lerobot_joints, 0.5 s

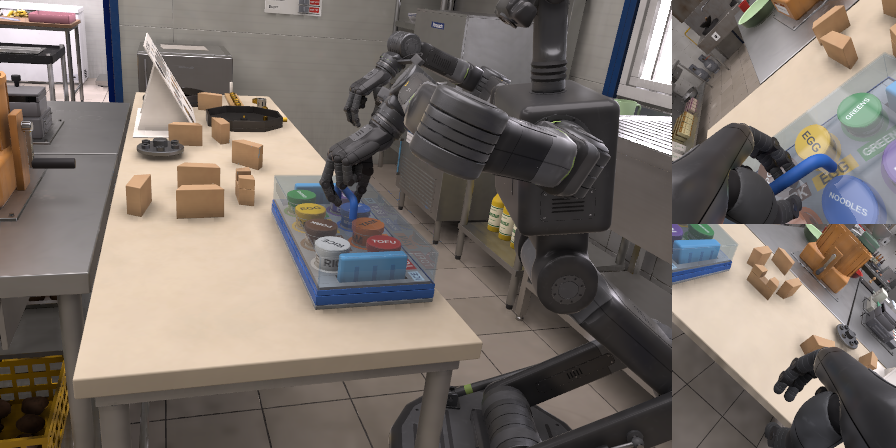R joints 98 92 -66 120 101 -72 0, 408 -362 139, 0 0 -100, 87 50 0, 31, tips 15 24 124, 24 70 125, 6 70 125, -10 40 66, -21 39 60. L joints 120 48 -93 135 72 -99 104, 420 175 110, 0 1 -100, -94 -34 0, 21, tips 15 -28 124, 24 -63 125, 5 -63 126, -10 -42 58, -22 -41 52. Torso joints 175. Base. Camera 384 1178 457, 5 -93 -37, -99 -8 8
{"right_j1.pos": 98.0, "right_j2.pos": 91.9, "right_j3.pos": -65.9, "right_j4.pos": 119.9, "right_j5.pos": 101.4, "right_j6.pos": -72.0, "right_j7.pos": 0.0, "right_grip.pos": 32, "right_thumb_x.pos": 14.8, "right_thumb_y.pos": 24.2, "right_thumb_z.pos": 124.1, "right_index_x.pos": 24.0, "right_index_y.pos": 69.8, "right_index_z.pos": 125.1, "right_middle_x.pos": 6.4, "right_middle_y.pos": 69.7, "right_middle_z.pos": 125.4, "right_ring_x.pos": -9.7, "right_ring_y.pos": 40.3, "right_ring_z.pos": 65.6, "right_little_x.pos": -21.5, "right_little_y.pos": 39.3, "right_little_z.pos": 59.6, "left_j1.pos": 120.5, "left_j2.pos": 48.3, "left_j3.pos": -93.2, "left_j4.pos": 135.4, "left_j5.pos": 72.2, "left_j6.pos": -99.1, "left_j7.pos": 103.8, "left_grip.pos": 21, "left_thumb_x.pos": 14.8, "left_thumb_y.pos": -27.6, "left_thumb_z.pos": 124.0, "left_index_x.pos": 24.0, "left_index_y.pos": -62.8, "left_index_z.pos": 125.1, "left_middle_x.pos": 5.2, "left_middle_y.pos": -63.5, "left_middle_z.pos": 125.6, "left_ring_x.pos": -10.4, "left_ring_y.pos": -42.1, "left_ring_z.pos": 57.7, "left_little_x.pos": -22.2, "left_little_y.pos": -40.9, "left_little_z.pos": 52.1, "t1.pos": 174.8, "forward.pos": 0.0, "left.pos": 0.0, "turn_left.pos": 0.0}

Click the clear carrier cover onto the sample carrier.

{"right_j1.pos": 98.1, "right_j2.pos": 91.7, "right_j3.pos": -65.9, "right_j4.pos": 119.8, "right_j5.pos": 101.4, "right_j6.pos": -72.1, "right_j7.pos": 0.0, "right_grip.pos": 33, "right_thumb_x.pos": 14.8, "right_thumb_y.pos": 24.1, "right_thumb_z.pos": 124.0, "right_index_x.pos": 24.0, "right_index_y.pos": 69.8, "right_index_z.pos": 125.1, "right_middle_x.pos": 6.3, "right_middle_y.pos": 69.3, "right_middle_z.pos": 125.4, "right_ring_x.pos": -10.3, "right_ring_y.pos": 40.1, "right_ring_z.pos": 65.5, "right_little_x.pos": -20.6, "right_little_y.pos": 38.8, "right_little_z.pos": 59.7, "left_j1.pos": 117.3, "left_j2.pos": 48.3, "left_j3.pos": -95.2, "left_j4.pos": 136.5, "left_j5.pos": 68.0, "left_j6.pos": -98.1, "left_j7.pos": 105.6, "left_grip.pos": 25, "left_thumb_x.pos": 14.9, "left_thumb_y.pos": -27.0, "left_thumb_z.pos": 124.0, "left_index_x.pos": 24.1, "left_index_y.pos": -65.6, "left_index_z.pos": 125.2, "left_middle_x.pos": 6.2, "left_middle_y.pos": -66.5, "left_middle_z.pos": 125.6, "left_ring_x.pos": -10.3, "left_ring_y.pos": -40.8, "left_ring_z.pos": 64.7, "left_little_x.pos": -21.6, "left_little_y.pos": -39.5, "left_little_z.pos": 58.0, "t1.pos": 174.5, "forward.pos": 0.0, "left.pos": 0.1, "turn_left.pos": 0.0}
